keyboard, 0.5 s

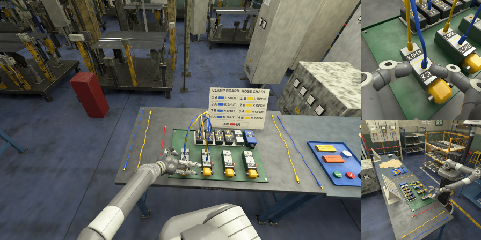R 4 792 492, 55 52 65, 76 0 -64, 28, tips 0 -27 159, 30 124 158, 0 24 160, -30 117 164. Base. Head -13 45. Camera 904, 0 71 71, 100 0 0

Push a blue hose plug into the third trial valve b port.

> a84 r56 w4 k14 q3 j11 thumb 0 1 0 middle 0 -2 0 ring 0 3 -3
